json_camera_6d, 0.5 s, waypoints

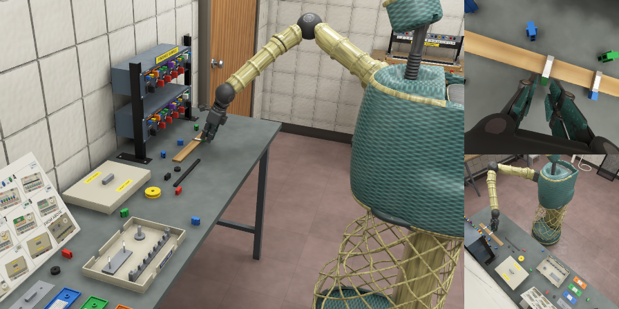R -110 -84 2152, -35 77 54, 35 -42 83, 25. Base. Camera 1851, 4 -89 -46
{"arm": {"position": [-0.110, -0.084, 2.152], "rotation": [-0.868, -0.481, 0.122, 0.351, -0.424, 0.835], "gripper": 0.025}, "base": [0.000, 0.000, 0.000]}

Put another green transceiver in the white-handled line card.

{"arm": {"position": [-0.113, -0.066, 2.162], "rotation": [-0.866, -0.484, 0.123, 0.355, -0.425, 0.832], "gripper": 0.025}, "base": [0.000, 0.000, 0.000]}
